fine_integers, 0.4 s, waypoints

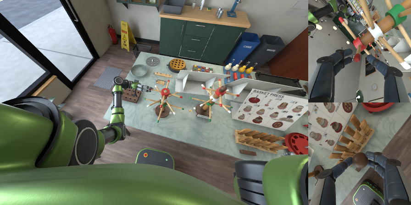R 269 -756 214, 51 -19 -84, -75 -57 -33, 28, tips 0 -23 145, 12 22 146, -12 22 146. L 546 132 298, -14 -99 8, 69 -16 -70, 34, tips 0 26 145, 12 -25 147, -12 -25 147. Base. Camera 98 11 898, 49 10 -86, 20 -98 0
26908,-75636,21360,-25683,14182,-8575,2806,0,-2310,14477,1151,2163,14594,-1152,2248,14624,54643,13205,29791,8329,16601,-19163,3368,0,2575,14528,1151,-2513,14676,-1152,-2494,14664,0,0,0

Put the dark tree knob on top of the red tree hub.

38452,-67892,22637,-31242,10323,-6664,1261,0,-218,13682,1151,630,14064,-1152,628,14108,54229,17162,29557,8324,16900,-18872,3385,0,2553,14520,1151,-2527,14670,-1151,-2547,14657,-7,-6,-1
